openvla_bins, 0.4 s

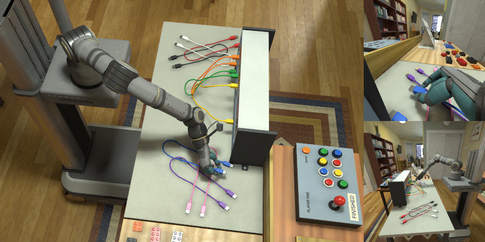R 130 178 1319, 61 57 54, -32 81 -49, 4, tips 13 27 104, 13 51 105, 6 37 56. Base. Camera 1262, 0 -52 -86

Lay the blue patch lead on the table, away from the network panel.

119 90 110 128 127 126 0 128 128 128 128 128 128 128 128 128 128 128 128
